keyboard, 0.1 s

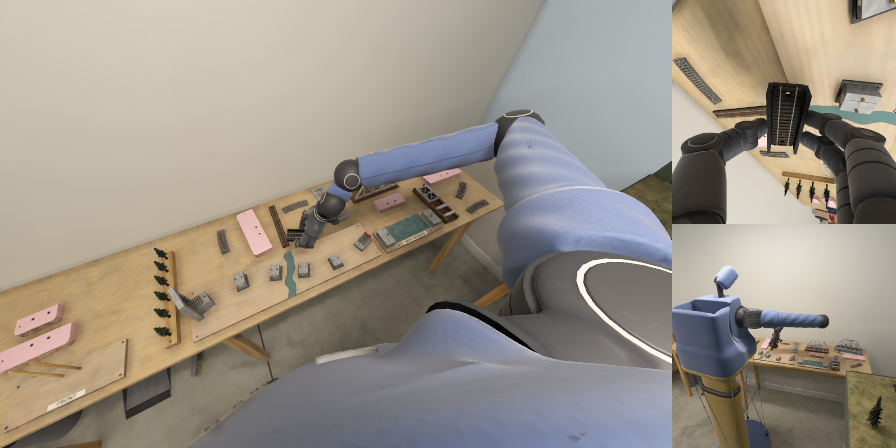R -136 715 502, -48 86 18, 4 22 -97, 40, tips 0 -31 176, 15 32 178, -15 32 178. Base. Head -21 52. Camera 836, 0 79 61, 100 0 0

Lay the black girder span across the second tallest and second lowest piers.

> a1 f1 s27 k2 l1 x15
